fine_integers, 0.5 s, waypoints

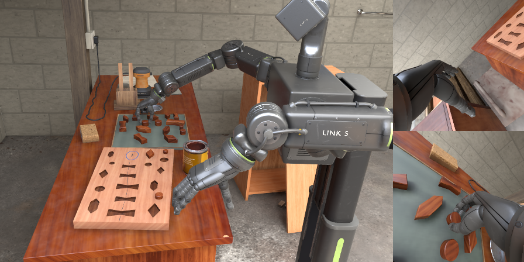R 565 -449 30, 0 -1 -100, 98 -19 0, 24, tips 13 20 105, 20 57 106, 5 58 105, -9 34 54, -18 33 49. L 353 445 272, 0 0 -100, -100 0 0, 81, tips 13 10 103, 18 -89 104, 3 -90 105, -11 -90 102, -24 -88 86. Base. Camera 393 1040 720, -3 -90 -44, -100 1 4
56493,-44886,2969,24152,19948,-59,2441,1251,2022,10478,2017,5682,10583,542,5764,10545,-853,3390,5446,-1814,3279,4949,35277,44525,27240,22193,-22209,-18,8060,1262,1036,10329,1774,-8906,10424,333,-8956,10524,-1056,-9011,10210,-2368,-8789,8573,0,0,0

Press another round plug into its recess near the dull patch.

56873,-42269,7580,24330,19914,0,941,1336,3372,10109,1916,4846,10372,546,5123,10335,-849,3386,5055,-1659,3279,4629,35293,44605,27207,22193,-22221,-7,8060,1262,1036,10329,1774,-8906,10424,333,-8956,10524,-1056,-9011,10210,-2368,-8789,8573,-17,28,0
